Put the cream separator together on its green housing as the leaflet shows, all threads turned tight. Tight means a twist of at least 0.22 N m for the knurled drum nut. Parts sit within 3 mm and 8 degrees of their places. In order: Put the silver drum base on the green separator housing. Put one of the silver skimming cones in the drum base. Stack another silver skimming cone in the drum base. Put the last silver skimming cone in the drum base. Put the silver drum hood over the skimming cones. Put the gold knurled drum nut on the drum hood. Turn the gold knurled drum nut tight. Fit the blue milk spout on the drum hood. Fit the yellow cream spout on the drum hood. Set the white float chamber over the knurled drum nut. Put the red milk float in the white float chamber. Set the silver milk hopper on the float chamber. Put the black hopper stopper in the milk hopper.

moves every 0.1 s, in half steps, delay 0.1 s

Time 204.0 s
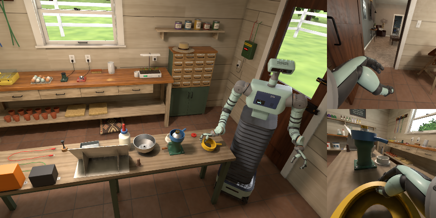C533 R606805584459576450414487550000t511534603i518542604m504546605e675765660 L762771493438566458444500583050t513492605i518430605m504429606e812764593

R540410470498470501500i498484491e489492528
R545414467498470501500e487494517
R547416466500470500500t506523488m498489494e485494510
R548416463500470500500e484496501
R548416463500470500500e483498492
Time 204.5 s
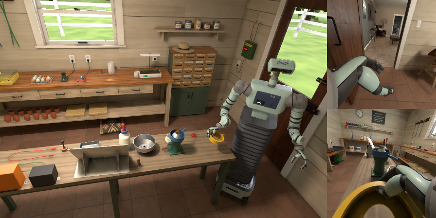C533 R620779574475576439403486522000t511535603i518542605m502545605e672763667 L762771493438566458444500583050t513492605i518430605m504429606e812764593

R549416462499470498500e482500486
R549416462499472498500e480500475
R546420464499472498500
R544424465500472500500
R540432470500476500500
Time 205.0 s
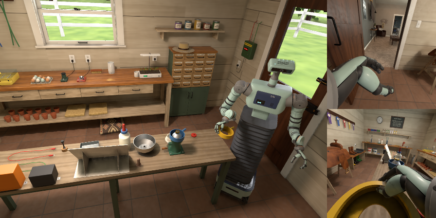C533 R632760565491576435401486498000t511535603i517542605m501545604e668763662 L762771493438566458444500583050t513492605i518430605m504429606e812764593

R535440473499480498500e486502459
R530448476499482498500
R524456482500484500500
R517468489500490500500
hold
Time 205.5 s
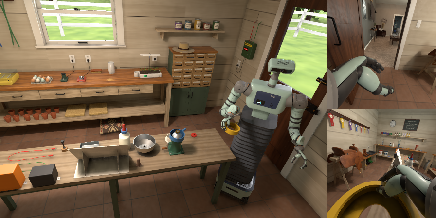C533 R641746558502576435403486481000t511535603i517542605m501545604e665763650 L762772493438566458444500583050t513492605i518430605m504429606e812764593

R503494501499498498500
hold
hold
B497499501
B489497505
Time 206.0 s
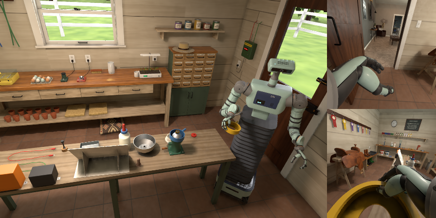C533 R642745558504575434403487479000t511535603i517542605m501545604e665764649 L762772493438566458444500583050t513492605i518430605m504429606e812764593

R500496504 B478493511
B467489517
Rt508523488i498482490 B458485521
B450482524
R497496507500500500500 B444481527
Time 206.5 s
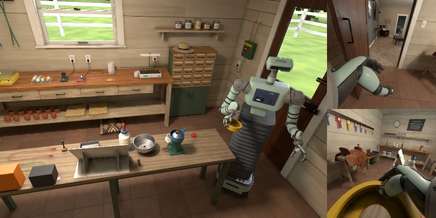C533 R649745570507575435404487474000t511535603i518542605m501544604e667764660 L773772512440566454439500579050t513492605i518430605m504429606e816764612

B441480529
B442479529
B443479528
B447481526
B453484523
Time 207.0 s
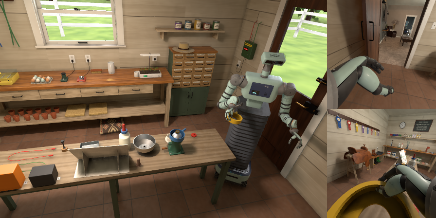C533 R660745594514575436408486463000t511534603i518542605m501544604e667763685 L789771550446566448431500572050t513492605i518430605m504429606e821764653

B462487519
B472491514
Rt507523489i498482490m503489494 B483495508
B493497503
B497494503
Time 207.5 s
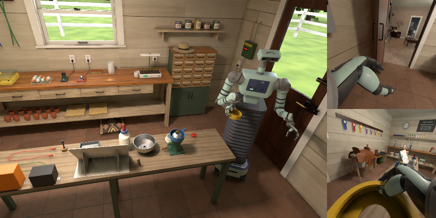C533 R664745607518575437410486458000t511534603i518542605m501544604e667763699 L796771570449566445427501568050t513492605i518430605m504429606e822764677

B496487505
B492479508
B487472512
B484464515
B481457518
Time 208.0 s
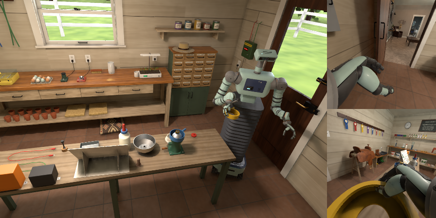C533 R658745610520576438411486456000t511534603i517542605m501544604e659763704 L791772578450566444425500566050t513492605i518430605m504429606e815764686

B479452520
B477447522
B476443524
B475440525
B473438526
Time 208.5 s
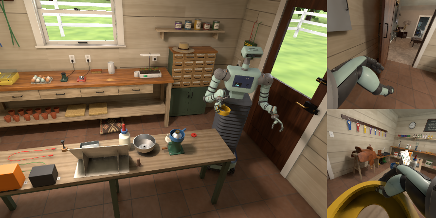C533 R640745623525576439415486448000t511534603i517542605m501544604e635763715 L775772601455566440420500560050t513492605i518430605m504429606e791764710

B473438526
B473438526
B474439525
B475442524
B476445523
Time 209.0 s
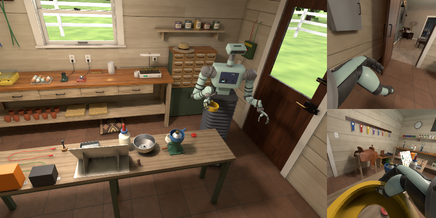C533 R617745636531575442421486440000t511534603i517542605m501544604e603763727 L754771628462566435414500551050t513492605i518430605m504429606e760764737

B478450521
B481455519
B483461516
B486469513
B490476510
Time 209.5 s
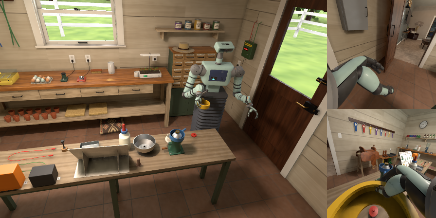C533 R600745644535575444426487435000t511534603i517542605m501544604e578763733 L736771646467566433411501545050t513492605i518430605m504429606e733764756

B493484507
B496492504
B499496501
B500495502
B500490504
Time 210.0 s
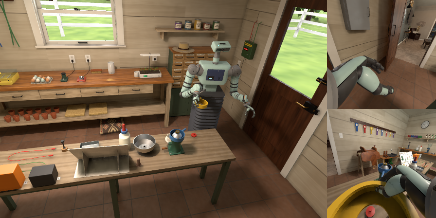C533 R596745645536575445427486433000t511534603i517542605m501544604e571764735 L733771650468566432410500543050t513492605i518430605m504429606e725764761

B500485506
B500479508
B500474510
Rm503489493 B500469512
B500464514
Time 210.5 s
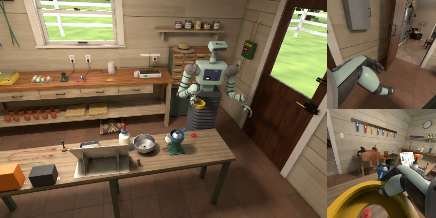C533 R588745643538576446429486431000t511534603i517542605m501544604e561763733 L724771652470566431408500540050t513492605i518430605m504429606e715764763

B500459516
Rm500490494 B500455518
B500451520
B500447521
B501444522
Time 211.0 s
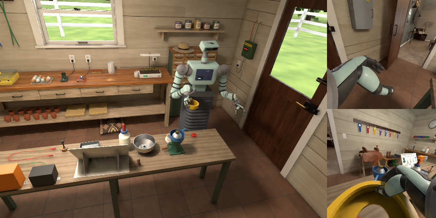C533 R571745638541576449434486426000t512534603i517542605m501544604e539763726 L707772656475566429406500534050t513492605i518430605m504429606e691764766

Rm503489493 B501441523
B500437525
B500435526
Rm501490494 B501433526
B501430527
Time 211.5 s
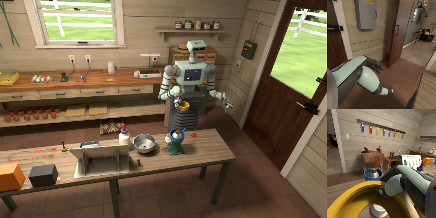C533 R546745628546576454442486420000t512534603i517542605m505544604e502763710 L678771660482566427403500524050t513492605i518430605m504429606e648764768

Rm499491495 B501429528
B501429529
B501428529
Rm502489494 B501427529
B501427528
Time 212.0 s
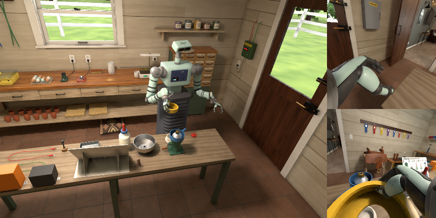C533 R522745615551576459450486414000t511534603i517542605m501544604e474763696 L651771661490566425401500514050t513492605i518430605m504429606e615764766

B501428528
B501429528
B501430528
B500431527
B500433526
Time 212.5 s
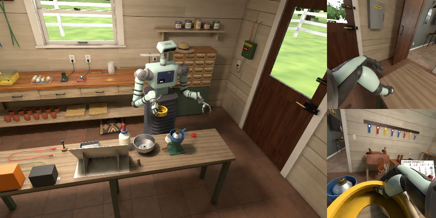C533 R498745599555575464460486409000t511534603i517542605m501544604e442763674 L621771659498566425400500503050t513492605i518430605m504429606e573764759

B501436526
B501438525
B500441523
B500445521
B501449520
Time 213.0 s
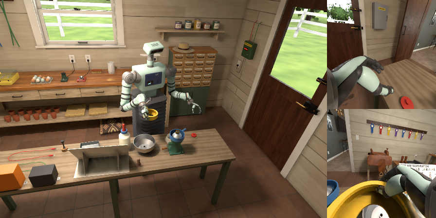C533 R478745583558575470469487406000t511534603i517542605m501544604e415763652 L595771654505566425400500494050t513492605i518430605m504429606e538764749

B501453519
B500456517
B500461515
B500466514
B500470512
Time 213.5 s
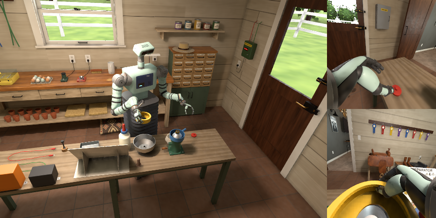C533 R466745571560575474475487404000t511534603i517542605m501544604e397763634 L578771649510566426401501487050t513492605i518430605m504429606e513764740

B500475510
B500481508
B500486505
Rm503489493 B500491503
hold
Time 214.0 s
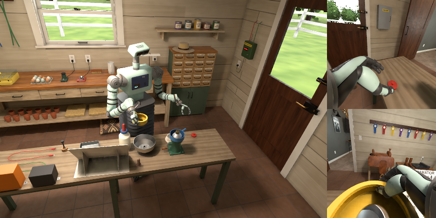C533 R460745565561575476478487403000t511534603i517542605m501544604e389763625 L570771647512566426401500484050t513492605i518430605m504429606e500764735

hold
Rt507523489m500490494
hold
hold
Rm503489494
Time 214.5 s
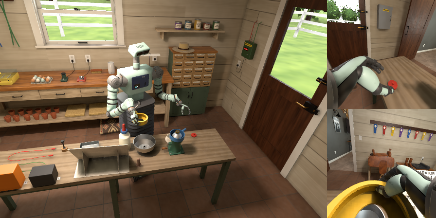C533 R461745565561576476478486403000t512534603i517542605m501543604e388763624 L570772647512566426401500484050t513492605i518430605m504429606e500764734

hold
hold
Rm500491495
hold
R503496501 L497498499t500496500i500502500m500503500
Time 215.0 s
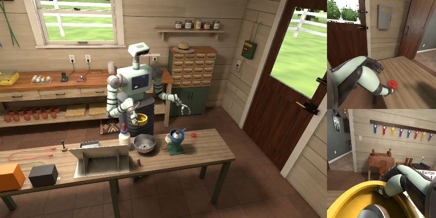C533 R460745565561576476478486403000t512534603i517542605m506544605e388763624 L570772647512566426401500484050t513492605i518430605m504429606e500764734

R525498498500496500500 L486510478500506500500t500491500i500508500m500508500
R552500496502490499500 L475526452498510501500t500487500i500512500m500512500e511502488
R576500493502486499500 L465538432498514501500t500495500i500506500m500506500e524500485
R593500494503482501500 L458544422498518501500t500493499i499504499m500503499e521504473
R600500494504480500500 L456548419498520501500t499500500i500502500m500503500e512506462
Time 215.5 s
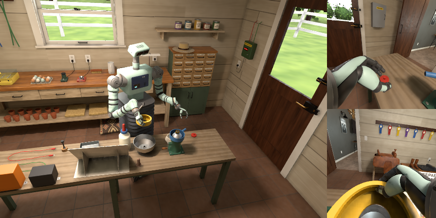C533 R474746564563576481486487402000t512534603i517542605m506544605e394763620 L563778635506565425400500492030t513482605i518439605m504439606e502764732

R602500493503480498500 L455548417499520503500t500498500i500502500m500502500e520504461
R602498493502480499500 L457546423499518503500t501491498i500506499m500504499e534498464
R603498494502482499500 L460546433498518501500t500499500i500501500m500502500e528498466
R601498495502482496500e550462447 L467542443498516501500t500496499i500503499m500502499e516500466
R601498495502480496500e543454437 L473540453498514501500t501489497i500507498m500505499
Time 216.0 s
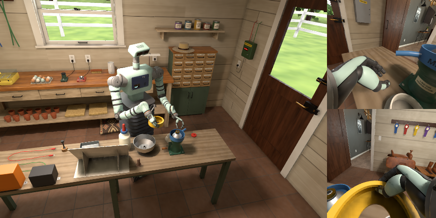C533 R503747562565576495504490401000t512534603i517542605m506544605e412757608 L551793614492565424400499510021t513477604i518444605m504443605e507765721

R601500491503480498500e552452448 L479538466498512501500t500499500i500500501m500501500
R601500491503480498500t508523488m498490494e562452463 L486532478499510503500t500496499i500502500m500502500
R601500495503480498500e561442462 L492518491t499507502i500496501m500498501
R601502495502480499500e560432460 L497504499500502500500
R594506495502480499500e560426464
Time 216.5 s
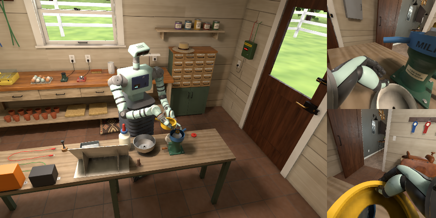C533 R532749560565575509523492403000t513534603i517542605m507544604e427743595 L547801607485564425402497518016t513474604i518445605m504445605e510765715

R586510493503480498500e559426474 Lm500499500
R570518491503482498500e558438492
R555526494502484499500e554454506 Lt500501500
R529532498e536476513
R506536498501498497500
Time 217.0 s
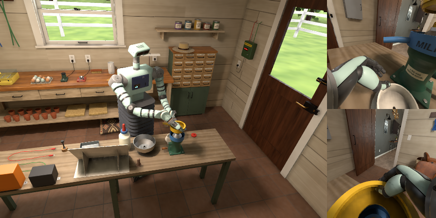C533 R553755558563575521539493408000t513534603i517542605m507544604e443726590 L547801607485564425402497518021t513477604i518444605m504444605e510765715

R498522501
Rt508523489m497489493
hold
R497496502
Rm500490494
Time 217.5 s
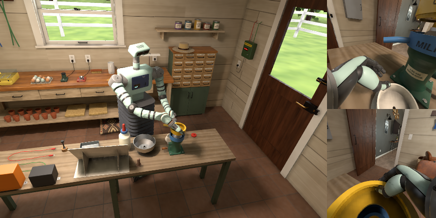C533 R553760558564574521539493408000t513534603i517542605m504544604e445726592 L547801607485564425402497518022t512478604i518444605m504444605e510765715

L498498501
R497500502494498499500 L497510495e506500491
R495502503490496495500t508523488m497489493 L495526489e511498484
R495508503490496492500 L494532487e506498480
R496514505494498494500 L495530489e498500478
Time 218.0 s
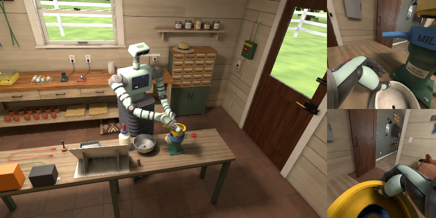C533 R553761558565574518540487409000t513534603i517542605m505544604e444727592 L547805605485564425402498518022t512478604i518444605m504444605e511765713

R498516504496500498500m500491495 L496528493e494500480
R497516502 L497524495e494500483
R497514502 L498520497e495500484
R497510502m502493496 L496516498e494500487
R497506502 L494508499e496500490
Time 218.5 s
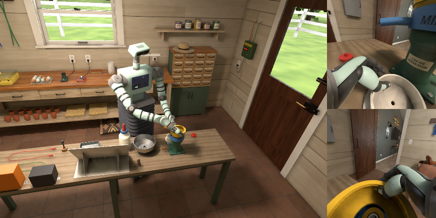C533 R553766559567573517540484410000t513534603i517542605m502543604e444730594 L547813603485564425402497518022t512478604i518444605m504444605e510765709

R496502505
R498506504505500504500
R500510500510500508500t508522489m501491495
R499508498510500508500
R499506498507500507500
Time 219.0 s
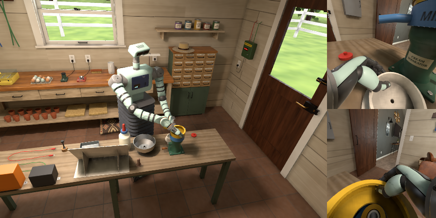C533 R553769559564574520541490409000t513534603i517543605m504543604e445728595 L546814603485564425402498518022t512478604i518444605m504444605e509765708

R499502498505500504500
R498500501
L500498500
hold
hold
hold
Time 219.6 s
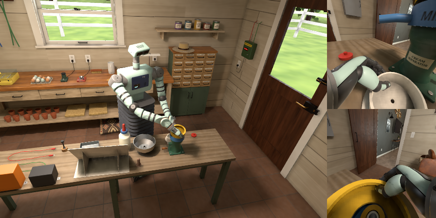C533 R553769558562575523541493409000t514534603i517543605m504543604e447726594 L546814603485564425402497518022t512478604i518444605m504444605e509765708

L501496502
L503496501
hold
Rt506522489
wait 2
R498496501494498502500
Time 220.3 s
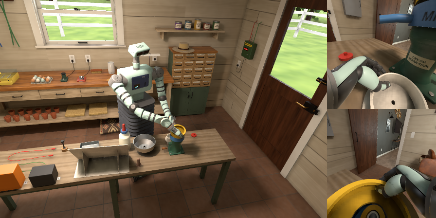C533 R553769558562575523541493409000t514534603i517543605m504543604e447726594 L547814603485564425402498518022t512478604i518444605m504444605e509764708

R497492502488496500500
R497488502486496497500
R497486502486496497500
R497486502489496497500
R497488502492498498500
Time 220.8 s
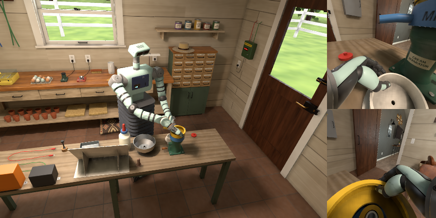C533 R553768558562576517544484411000t513534603i517543605m504543604e445728594 L547814603485564425402497518022t512478604i518444605m504444605e509764708

R498490504494498499500
hold
hold
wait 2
R497496502
R495496503
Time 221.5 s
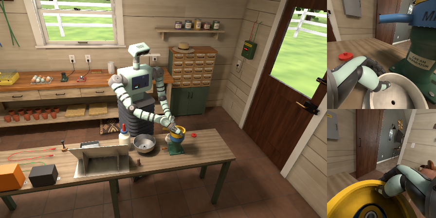C533 R553766559563576515545480413000t513534603i517543605m504544604e444728594 L547814603485564425402497518022t512478604i518444605m504444605e509764708

hold
hold
R497496502
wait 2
R497496502501502497500
R494496502500502493500
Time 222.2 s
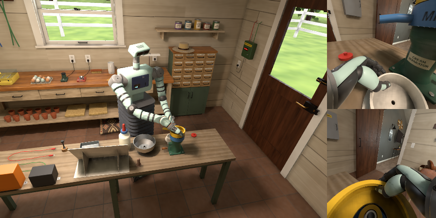C533 R552766559563576515545480413000t513534603i517543605m504544604e444729594 L547814603485564425402497518022t512478604i518444605m504444605e509764708

R495498503t506522490
R496500505
R498506504505500504500
R499510498510500508500
R501508497510500508500
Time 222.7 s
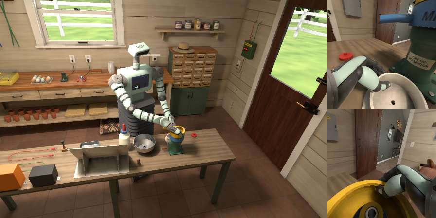C533 R552768559564575516544482412000t513534603i517543605m504543604e443730594 L547814603485564425402497518022t512478604i518444605m504444605e509764708

R499504498507500507500
R497498499505500504500
hold
R497498499
hold
